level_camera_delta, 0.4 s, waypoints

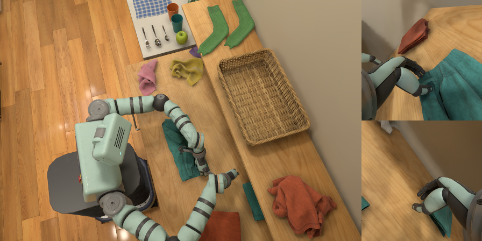R 183 1237 215, 0 100 0, 88 0 48, 20, tips 13 23 104, 18 55 105, 3 56 105. L 53 1299 267, -1 100 0, -38 0 92, 33, tips 13 -17 104, 18 -63 105, 4 -62 105. Base. Camera 2130, -3 93 38, 100 4 0

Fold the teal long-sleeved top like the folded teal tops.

R500500500501501500499t500500500i500500500m500500500 L500496500500498500501t500501500i500501500m500499500 B500500500
